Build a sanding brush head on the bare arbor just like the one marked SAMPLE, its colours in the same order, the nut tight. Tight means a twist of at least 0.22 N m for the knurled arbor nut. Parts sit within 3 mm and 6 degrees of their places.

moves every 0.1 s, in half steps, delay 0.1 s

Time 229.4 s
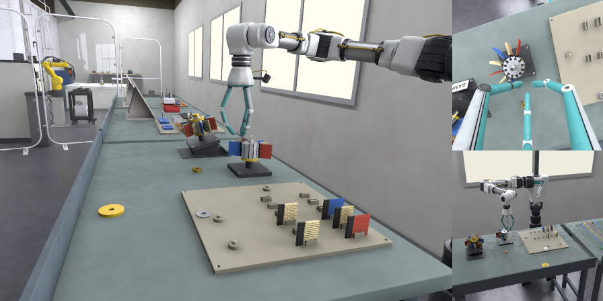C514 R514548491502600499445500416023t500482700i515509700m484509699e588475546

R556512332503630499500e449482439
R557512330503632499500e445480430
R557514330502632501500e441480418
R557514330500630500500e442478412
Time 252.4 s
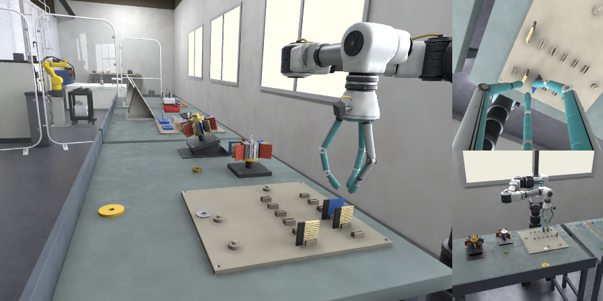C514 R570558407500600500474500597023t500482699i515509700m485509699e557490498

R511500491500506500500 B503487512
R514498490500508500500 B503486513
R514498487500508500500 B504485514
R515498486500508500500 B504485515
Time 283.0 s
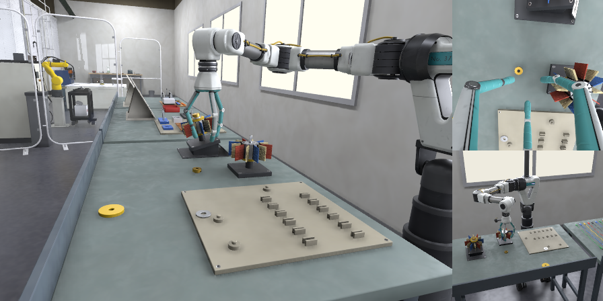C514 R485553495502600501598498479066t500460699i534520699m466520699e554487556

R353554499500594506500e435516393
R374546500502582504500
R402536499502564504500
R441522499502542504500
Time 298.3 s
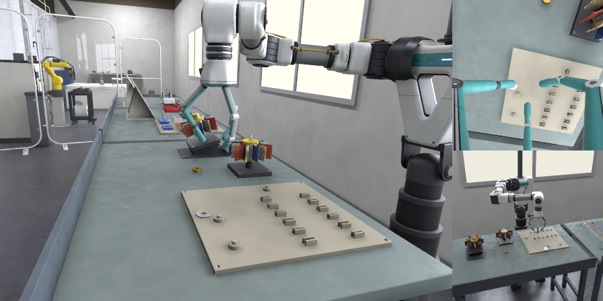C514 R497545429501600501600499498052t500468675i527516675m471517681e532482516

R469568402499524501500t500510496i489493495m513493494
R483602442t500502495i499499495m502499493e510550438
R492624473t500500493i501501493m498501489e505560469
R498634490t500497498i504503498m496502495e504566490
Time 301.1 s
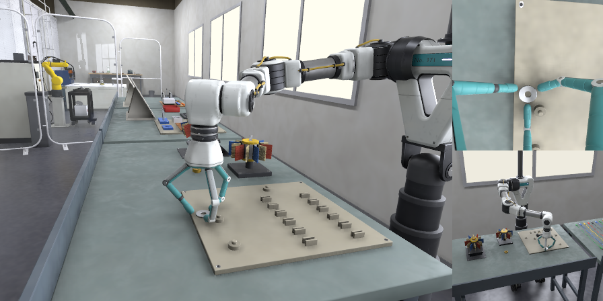C514 R492587413500600500599500485043t500472667i524514667m475514667e535503494

hold
hold
Rt500504500i496498500m504498500
hold
R504502498500500500500t500504500i496498500m504498500
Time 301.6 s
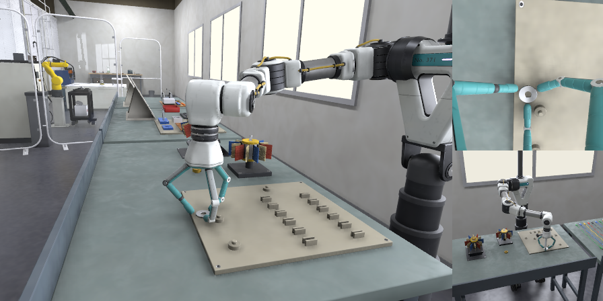C514 R492588413500600500599500485039t500474667i522513667m477513667e535503494

Rt500504501i496498500m504498500
Rt500504501i496498500m504498500
Rt500504501i499500500m500500501
Rt500499500i499499499m501500499
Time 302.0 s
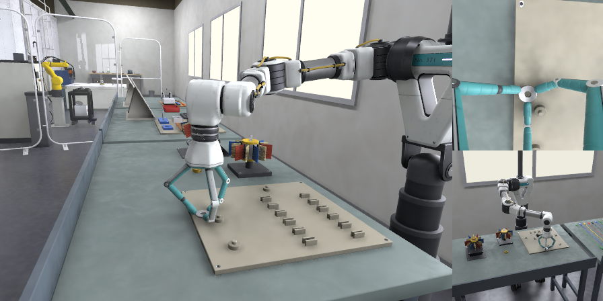C514 R492587413500600500599500485030t500479667i519511668m481511668e535503494

Rt500502499i496498498m504498498
Rt500503498i494497497m506497497
R504500501i495497498
R503492500
R503476500
R504458507500498500500
R509436517500496500500t500503499i495498498e491466527
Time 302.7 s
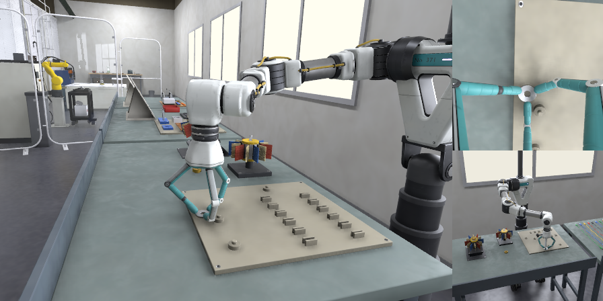C514 R492587413500600500599500485028t500480666i518510667m482510666e535503494

R518430545500490500500
R529434577500482500500
R541442611500474500500m505497498
R549444632500470500500
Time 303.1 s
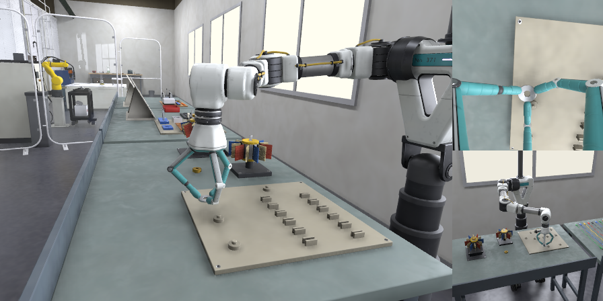C514 R493578418500600500599500489027t500481666i518510667m482510667e533498502

R555446646501466499500
R556446650501466499500e515474661
R558446651501464499500e525472656
R558446651501464499500e535470655
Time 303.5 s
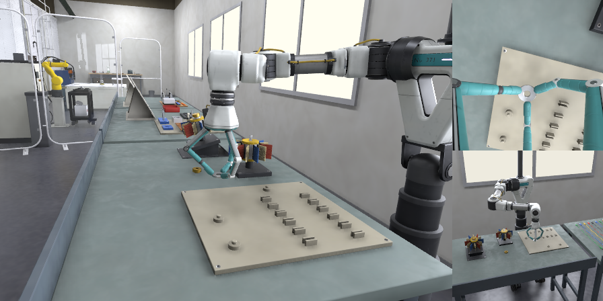C514 R501570439499600500600501505027t500481666i518510667m482510667e533494526

R558448651501464499500e545474650
R558448651503464497500e555476649
R558448651501464499500e566478645
R558448651501464499500
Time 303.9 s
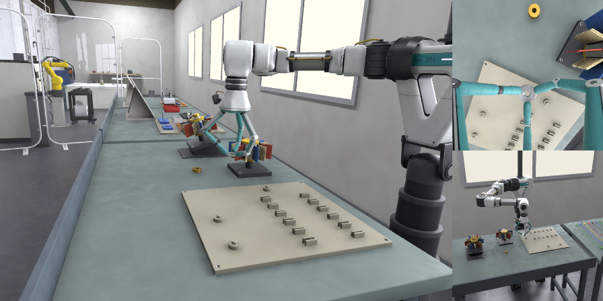C514 R509562462499600499597501524027t500481666i518510667m482510667e539490550

R556448650501466499500
R553452644501466499500
R551462632503468497500
R545474615501472499500
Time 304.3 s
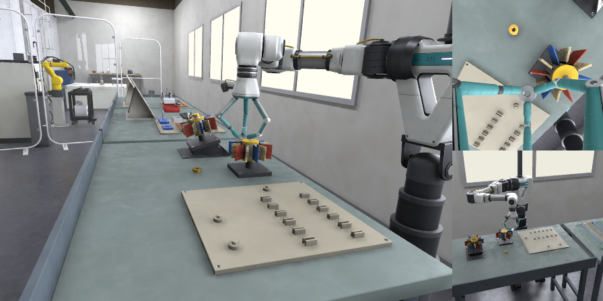C514 R517555486499600499591501542027t500481666i518510667m482510667e551487571

R536494590501478499500
R526512560501486499500
R515522534
hold
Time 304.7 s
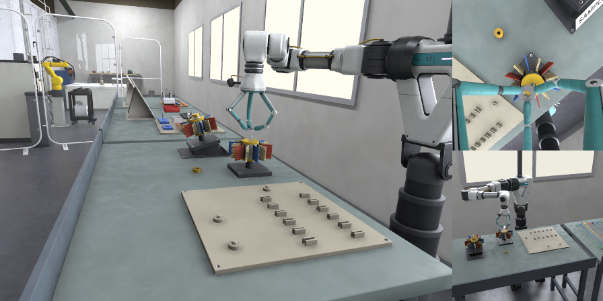C514 R523553501499600499585501553027t500481666i518510667m482510667e563487584

R504508504
hold
hold
R503498500
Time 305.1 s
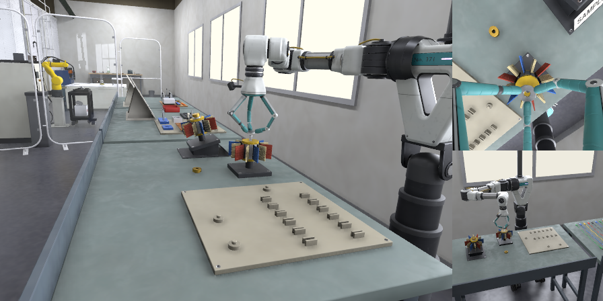C514 R524555503500600500584500554027t500481666i518510667m482510667e564487585

hold
R503502500
R504510498
R504516498
R504518498
R503516500
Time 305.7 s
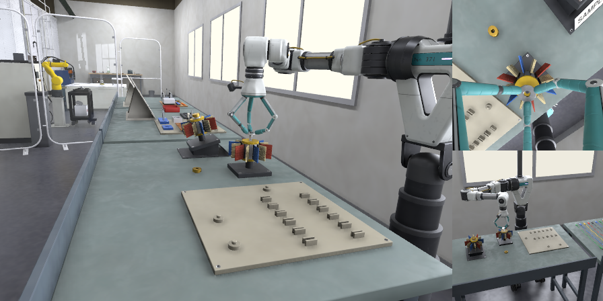C514 R524556503500600500584500554027t500481666i518510667m482510667e564488586

R503514500
R503514500
R504514498t500504498i496497499
R504514498
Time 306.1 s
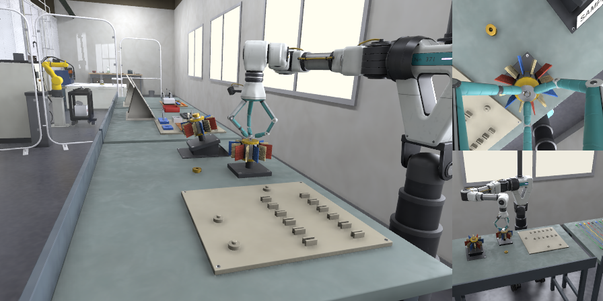C514 R524559504500600500584500554027t500481666i518510667m482510667e564488586

R504514498
R503512500
R501506499
hold
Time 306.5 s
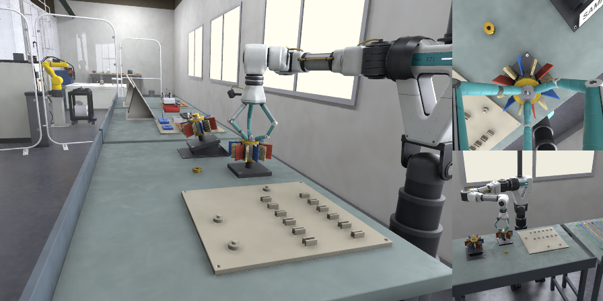C514 R524562504500600500584500554027t500481666i518510667m482510667e564489586

hold
Rt500502499i498498499m502498499
R501500499t500499500i500499500m500499500
Ri501500500m499500500
Rt500498500i502501500m498501500
Rt500497500i503502500m498502500
R501494499t500496500i503502500m497502500
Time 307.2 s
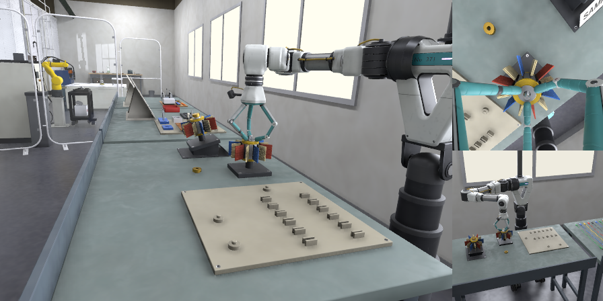C514 R524562504500600500584500554029t500480665i519510667m481510667e564489586

R499470499t500493501i505503500m496503500
R486446495499504501500t500495502m496502501
R443442487500514500500e475484479
R398458480500526500500t500499501e454486456
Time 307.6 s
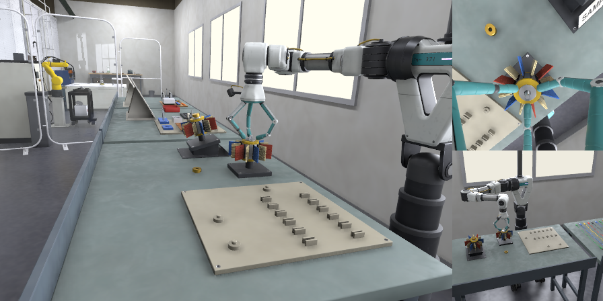C514 R523559503500600500584500554042t500473666i524513667m477513667e564489586

R356488474500534500500
R339520472501538501500
R337548472501540501500
R345572474501538501500
